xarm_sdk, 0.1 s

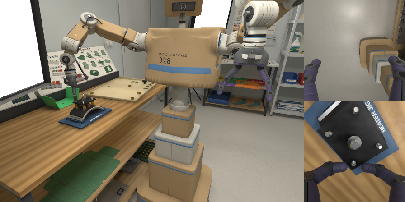R 364 -505 117, 0 0 -100, 63 77 0, 23, tips 0 -20 130, 0 19 131. L 389 332 285, 0 0 -100, 0 -100 0, 126, tips 0 75 146, 0 -74 147. Base. Camera 1004 301 485, -83 -41 -38, -44 90 -2
right.set_servo_cartesian([364.0, -505.3, 116.8, 179.9, 0.1, 140.6])
right.set_gripper_position(154)
right.move_thumb(0.0, -20.2, 130.2)
right.move_index(0.0, 19.2, 130.6)
left.set_servo_cartesian([388.8, 332.0, 284.8, 180.0, 0.1, 0.0])
left.set_gripper_position(850)
left.move_thumb(0.0, 74.6, 146.0)
left.move_index(0.0, -74.0, 146.6)
base.move(0.0, 0.0, 0.0)

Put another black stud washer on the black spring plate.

right.set_servo_cartesian([362.9, -506.3, 153.4, 179.9, 0.1, 140.9])
right.set_gripper_position(151)
right.move_index(0.0, 18.6, 130.6)
left.set_servo_cartesian([388.7, 332.0, 284.8, 180.0, 0.1, 0.0])
